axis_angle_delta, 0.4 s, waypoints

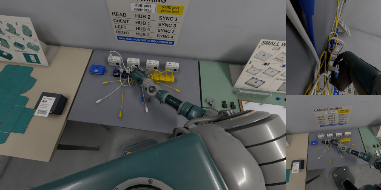R 585 -147 49, 86 -34 -37, 41 90 13, 4, tips 15 33 106, 19 60 109, 7 45 62, -10 43 56, -22 42 51. Base. Head -18 65. Camera 108 -21 741, 39 -13 -91, -31 -95 0

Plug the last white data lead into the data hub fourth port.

position: 0.0 -0.2 0.2; rotation: -0.43 0.90 0.05 1.0; gripper: 0.7; thumb: 0.3 -0.3 0.1; index: -0.1 0.3 -0.2; middle: 0.0 -0.2 1.2; ring: 0.0 -0.2 0.9; little: 0.1 -0.3 0.7
base: 0.0 0.0 0.0
